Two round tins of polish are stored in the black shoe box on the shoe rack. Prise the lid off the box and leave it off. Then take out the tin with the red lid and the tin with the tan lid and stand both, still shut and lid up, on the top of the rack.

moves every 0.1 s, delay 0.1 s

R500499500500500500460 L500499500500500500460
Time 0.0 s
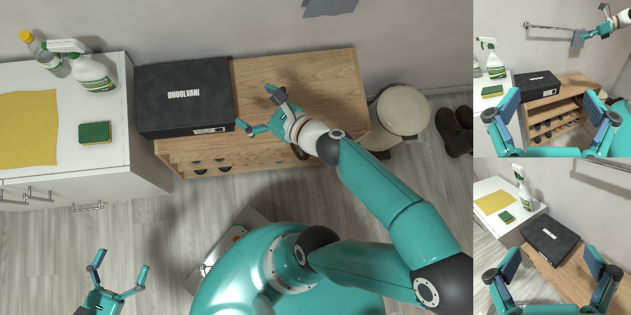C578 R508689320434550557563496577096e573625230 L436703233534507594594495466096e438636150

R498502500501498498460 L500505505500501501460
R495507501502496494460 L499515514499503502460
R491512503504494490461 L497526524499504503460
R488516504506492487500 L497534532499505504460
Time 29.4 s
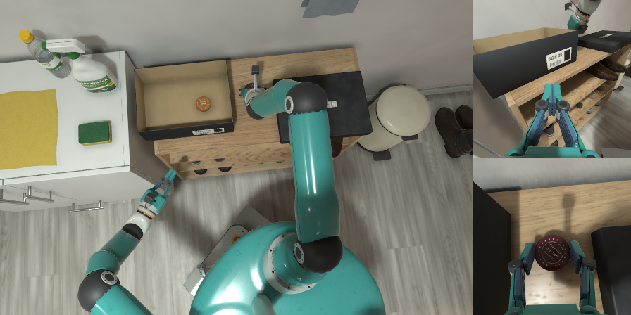C578 R513793375497580560600500506056e538681318 L445786295548517586586512450000e420711213

R500508502
hold
hold
hold
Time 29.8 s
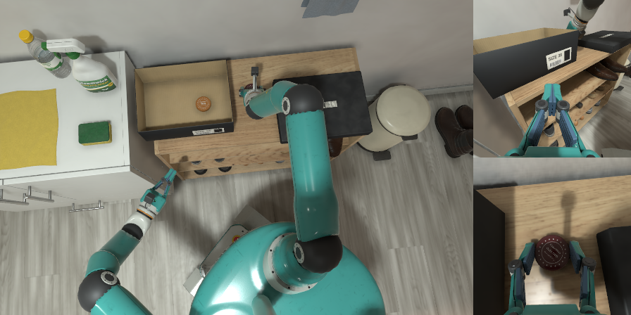C578 R513797376497580560600500505056e537686319 L445785295548517586586512450000e420711213

hold
hold
R500499500500500500522
hold
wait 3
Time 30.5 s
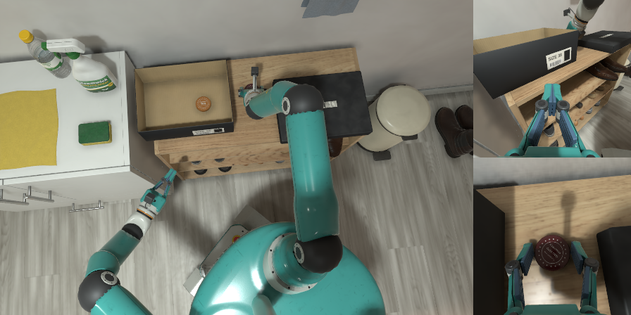C578 R513798376497580560600500505067e537686319 L445786295548517586586512450000e420711213

hold
hold
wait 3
R500492497
R500481494
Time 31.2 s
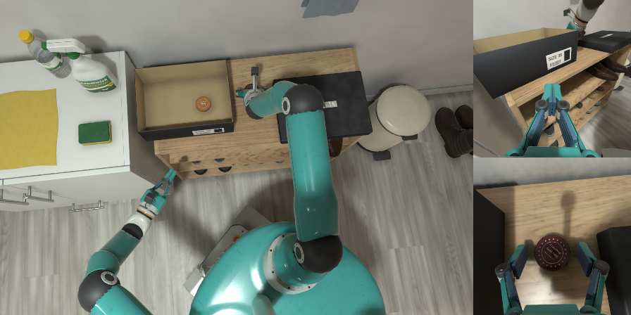C578 R513797376497580560600500505079e537686319 L445786295548517586586512450000e420711213

R503468490500498501500
R507458487499496501500
R506453485498494500500
R499452483498490499500
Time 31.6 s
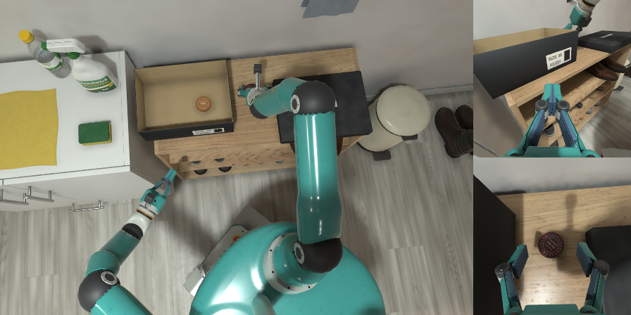C578 R515783371494581559600501509079e540674316 L445786295548517586586512450000e420711213

R487455482499486499500
R476460482500484499500
R466469482499484499500
R458478483499485500500
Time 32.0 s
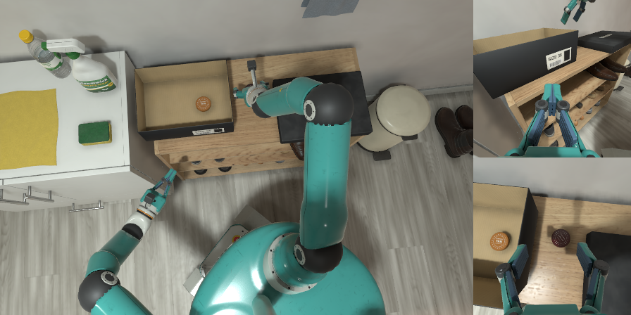C578 R508765364484581556596499529079e544657307 L445785295548517586586512450000e420711213

R453489485499485501500
R451499487498486501500
R452509491498486501500
R454518495499485500500
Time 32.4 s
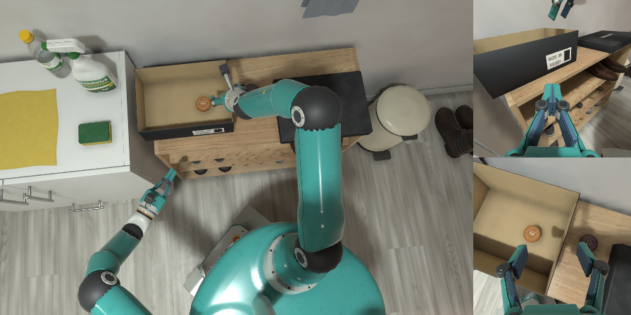C578 R487762358472582549587500549079e537654304 L445785295548517586586512450000e420711213

R462527499499487499500
R473534504500491499500
R484532506500495500500
R493525506
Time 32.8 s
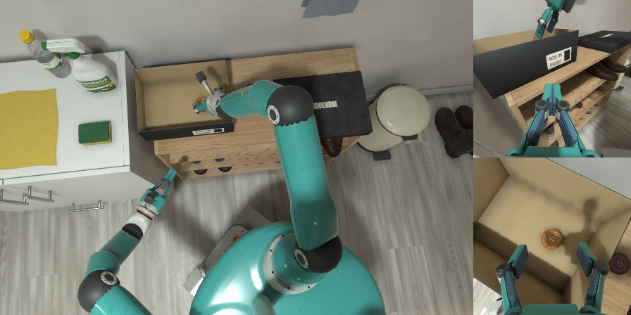C578 R473775358466583543578500563079e527665309 L445786295548517586586512450000e420711213

R498514504
R500505502
R500500501
hold
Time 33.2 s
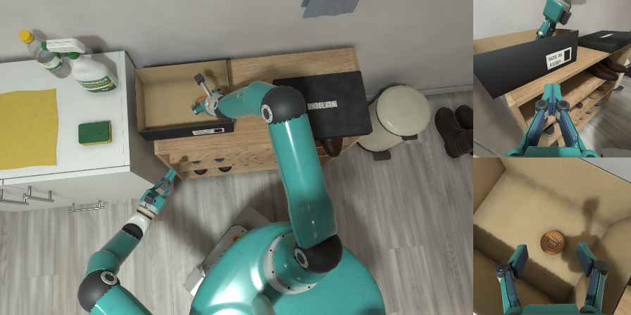C578 R471781359465583543577500563079e524672312 L445786295548517586586512450000e420711213

hold
R499510502
R497522505
R496528506500499500500
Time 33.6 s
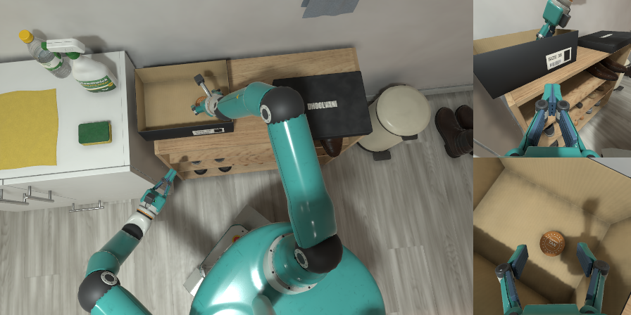C578 R471784360465583543577500563079e524674312 L445785295548517586586512450000e420711213

R496526506
R497520504
R498514503
R499507502
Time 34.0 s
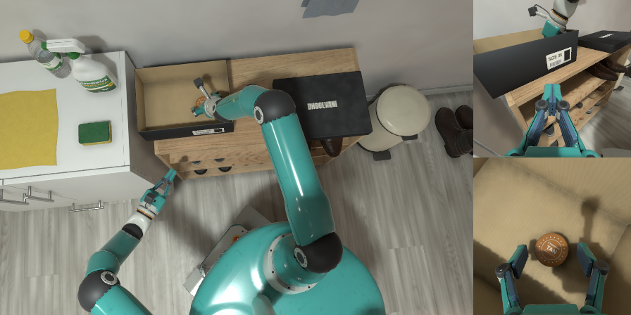C578 R469795362465583542577500564079e521684315 L445786295548517586586512450000e420711213

hold
R500498500
hold
R500498500500500500460
R500498500500500500460
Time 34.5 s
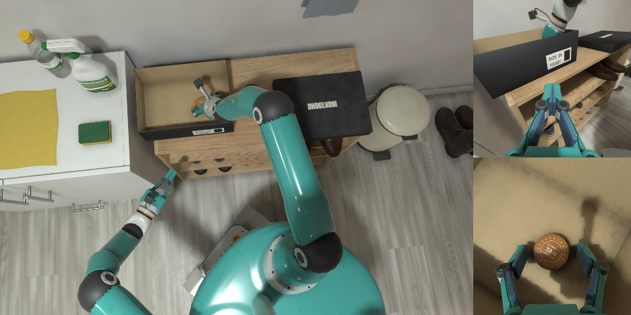C578 R469797363465583542577500564079e520687316 L445786295548517586586512450000e420711213

R500498500500500500460
R500499500500500500460
R500499499500500500460
R501499499500500500460
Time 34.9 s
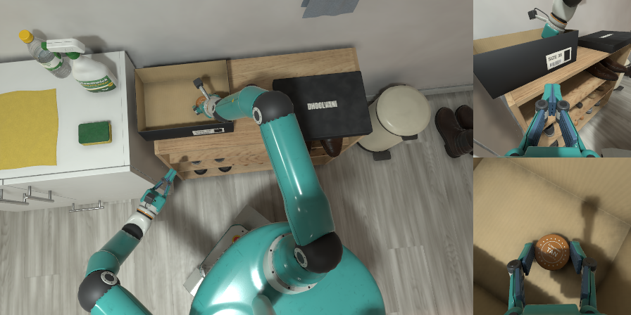C578 R469797363465583542577500564058e520687316 L445786295548517586586512450000e420711213

R501499499500500500490
R501499500500500500490
R500499500500500500490
hold
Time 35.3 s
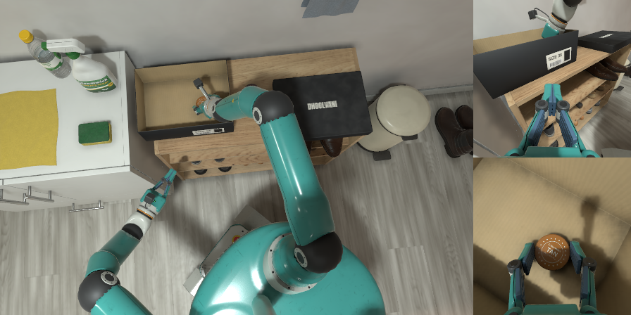C578 R469797363465583542577500564058e520687316 L445786295548517586586512450000e420711213

hold
hold
R501497499
R502489497
R504480496
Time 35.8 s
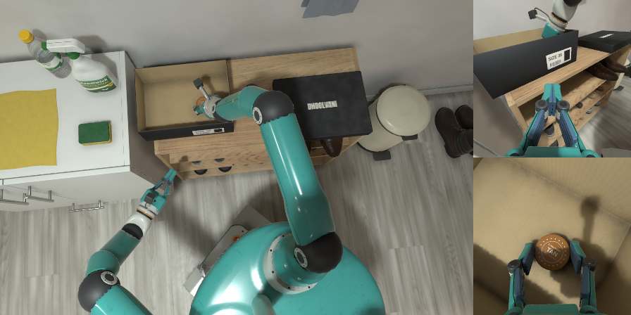C578 R469796362465583542577500564058e520686315 L445786295548517586586512450000e420711213

R504478495
R504482496
R503489498
hold
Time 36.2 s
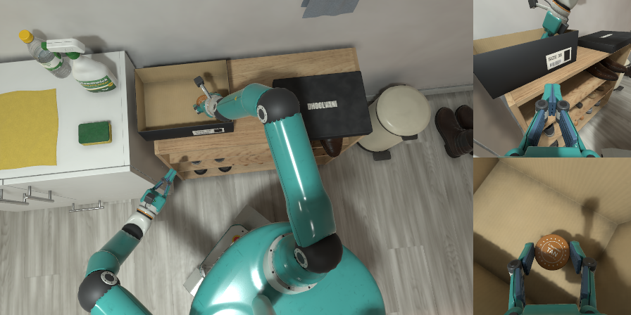C578 R471788361465583543577500564058e522679314 L445785295548517586586512450000e420711213

hold
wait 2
R503485496
R507470493500501501500
R514457490501503501500
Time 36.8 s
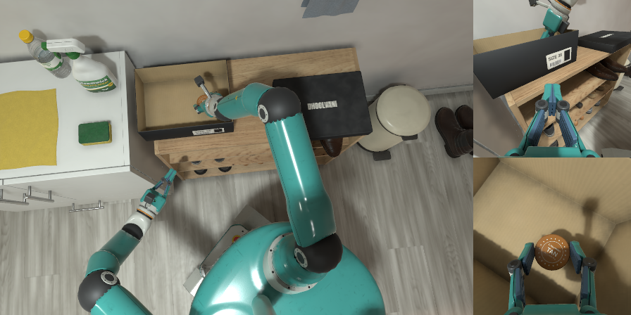C578 R471786360465583542577500564058e523676313 L445786295548517586586512450000e420711213

R522453488501506502500
R532456489501510502500
R541464490501513502500
R549477490501515502500
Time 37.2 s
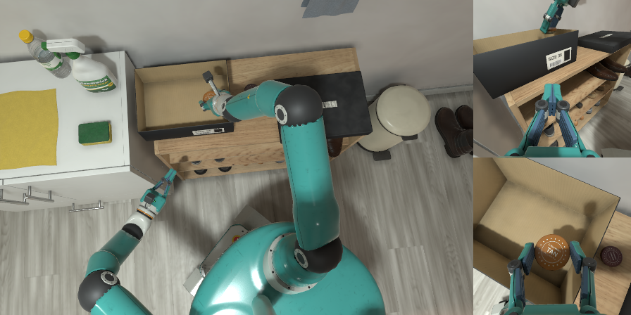C578 R480768356466582547582501557058e531659307 L445786295548517586586512450000e420711213

R554491491500517501500
R554507493499518500500
R550520494498519499500
R540535496498519498500
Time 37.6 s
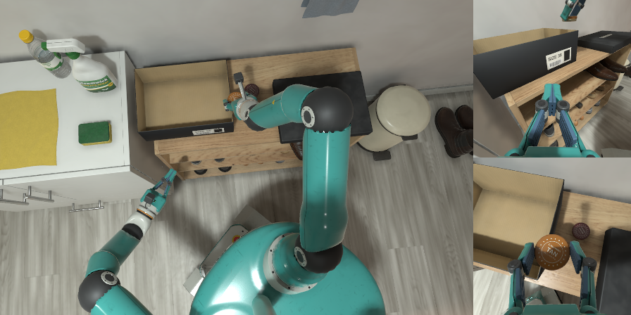C578 R502763352477581554593503536058e542652303 L445785295548517586586512450000e420711213

R529546498498517497500
R518551502498513498500
R510549505499509498500
R504538506500505499500
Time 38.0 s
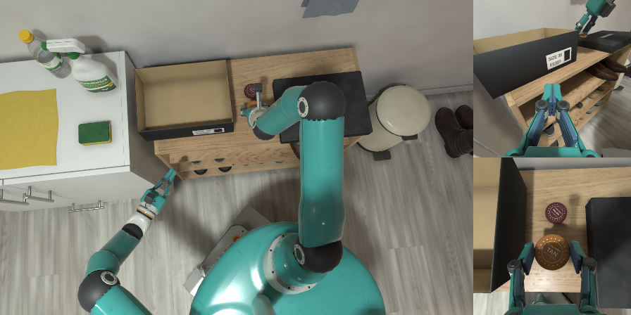C578 R515781352492583555599501513058e541665312 L445786295548517586586512450000e420711213

R501527506
R500519505
R500515504
R500508502
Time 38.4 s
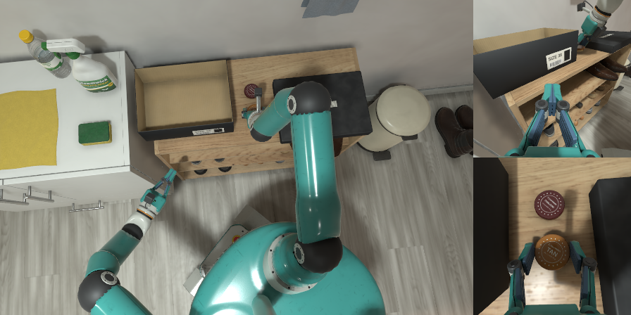C578 R516795354495583555600500508058e539678317 L445785295548517586586512450000e420711213

hold
hold
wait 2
R500499500500500500520
hold
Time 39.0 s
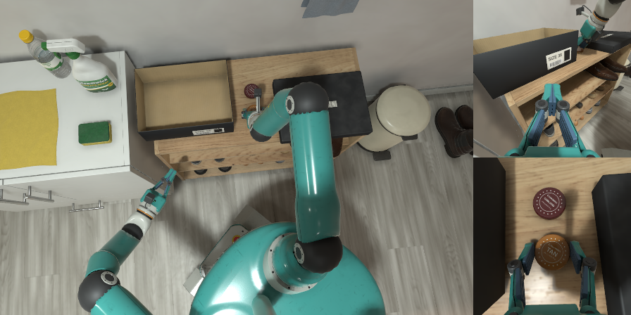C578 R515798355495583555600500508058e539680318 L445786295548517586586512450000e420711213

hold
hold
hold
hold
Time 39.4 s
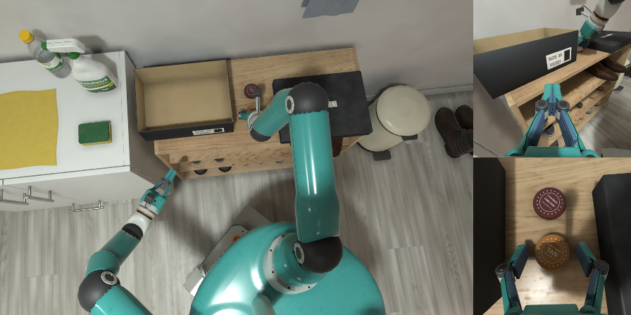C578 R515798355495583555600500508078e538680318 L445786295548517586586512450000e420711213

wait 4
R501493497
R501482494
R503470492499501499500
R507460490498501498500
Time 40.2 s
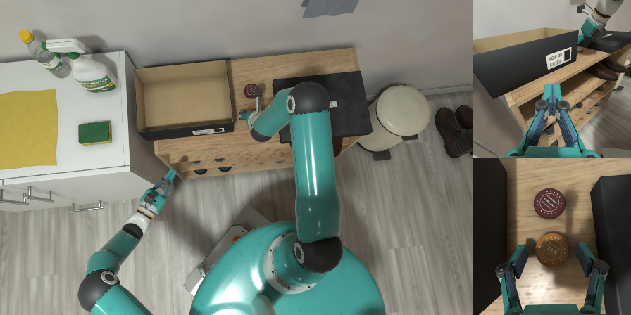C578 R516794354495583555600500508078e539677317 L445786295548517586586512450000e420711213

R509455488497501498500
R508454485497501498500
R503457481
R498461479501499501500
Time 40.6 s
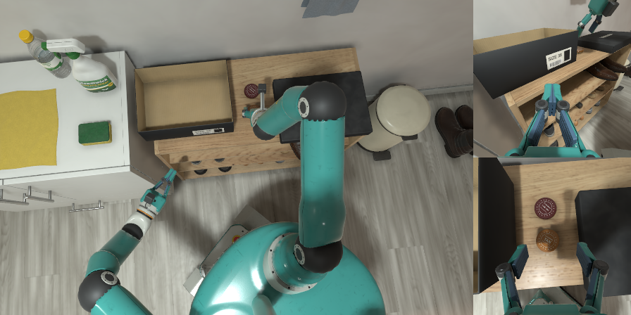C578 R519777349498585553600498507078e542659308 L445786295548517586586512450000e420711213

R495469481503498502500
R495478485503499502500
R496487491
R499494496
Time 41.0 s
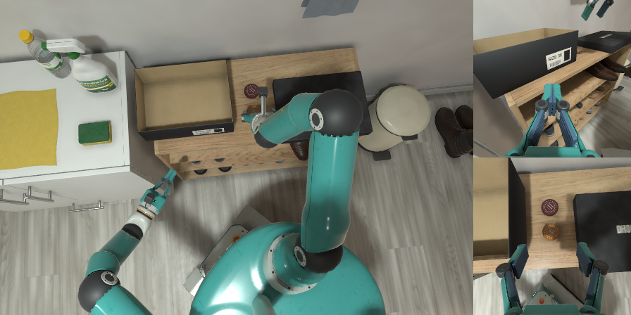C578 R517763341496583555600499508078e544648299 L445785295548517586586512450000e420711213

hold
hold
hold
hold
L500499500500500500540
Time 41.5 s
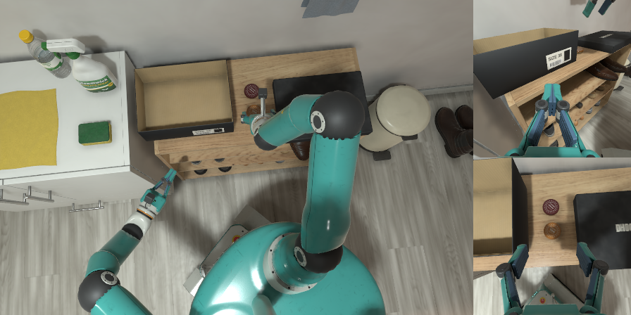C578 R517762340496583555600500508078e545647298 L445785295548517586586512450000e420711213

L500499500500500500540
L501499499500500500540
L501498499500500500540
L500498500500500500540
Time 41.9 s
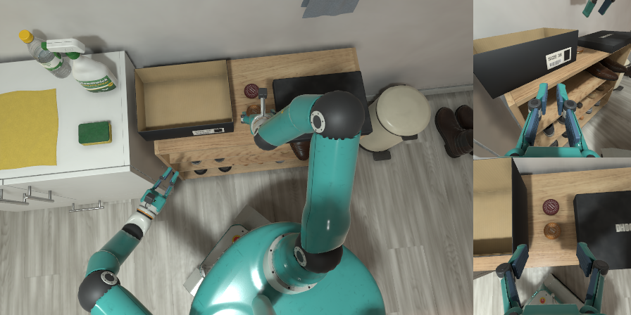C578 R517762340496583555600500508078e545647298 L445786295548517586586512450021e420711213

L500499500500500500540
L501499500500500500536
hold
hold
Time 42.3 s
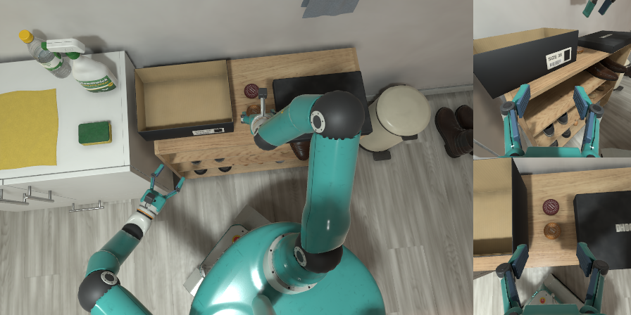C578 R517762340496583555600500508078e545647298 L445786295548517586586512450077e420711213

L500499499
hold
hold
hold
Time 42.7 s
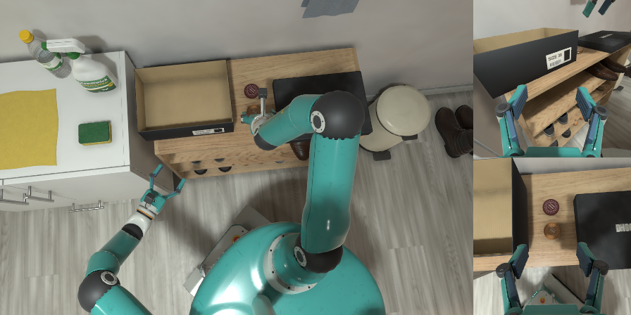C578 R517762340496583555600500508078e545647298 L445786295548517586586512450078e420711213

hold
hold
hold
hold
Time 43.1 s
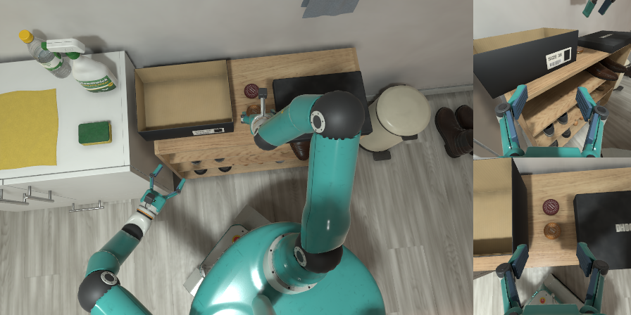C578 R517762340496583555600500508078e545647298 L445786295548517586586512450078e420711213

done
